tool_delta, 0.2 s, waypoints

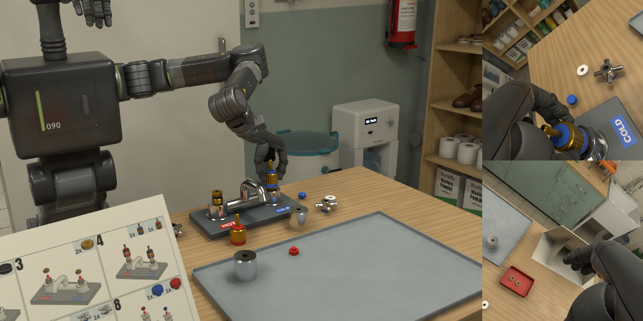R -282 62 1001, 0 100 0, 47 0 -88, 96, tips 15 -12 123, 21 106 124, 4 106 125, -13 107 122, -28 104 102. L 57 460 1148, 0 100 -1, -84 0 -54, 28, tips 14 -25 125, 24 -68 127, 6 -68 127, -10 -40 66, -21 -39 59. Camera 1402, -1 34 94, 100 4 0

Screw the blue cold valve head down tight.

R500500500500500500500 L498501501500498502485t502489497i498507497m500505497r500500500l500500499
